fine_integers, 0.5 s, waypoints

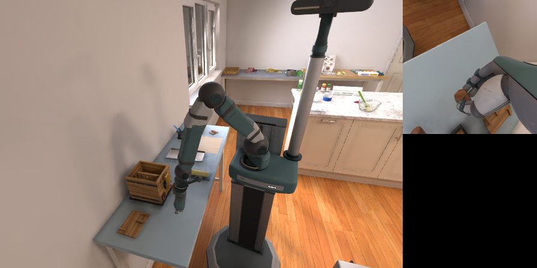R 290 -307 115, -42 -40 -82, 82 23 -53, 18, tips 15 29 124, 21 63 125, 4 62 125. Base. Camera 823 89 908, -78 -37 -51, -41 91 -4
28983,-30735,11478,-16554,-23601,8963,1849,1507,2898,12400,2078,6265,12516,441,6229,12461,0,0,0

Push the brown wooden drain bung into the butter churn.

25799,-36180,10706,-17775,-23297,10011,309,1655,3772,12189,2035,5477,12262,444,6071,12369,-12,0,-5
